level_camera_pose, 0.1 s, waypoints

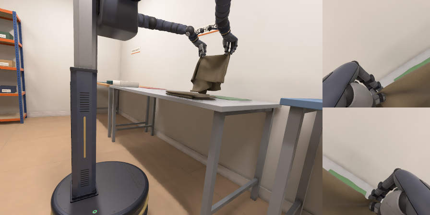R 444 -242 1092, 17 96 21, 79 -26 55, 0, tips 13 36 125, 22 50 125, 5 52 126, -13 48 122, -28 49 109. L 323 -243 1265, 26 96 9, -79 27 -55, 0, tips 18 -36 125, 22 -52 126, 5 -51 125, -13 -47 122, -27 -49 110. Base. Camera 879, 1 16 99, 100 -8 0
R611439523517596521579474555000t500500500i500500500m500500500r500500500l500500500 L581439566526596509421527445000t500500500i500500500m500500500r500500500l500500500 B500500500

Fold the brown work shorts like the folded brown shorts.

R614442525521595523578470554000t506533485i497481491m500489494 L584441569529595512422531446000t500468485i496522490m500508496
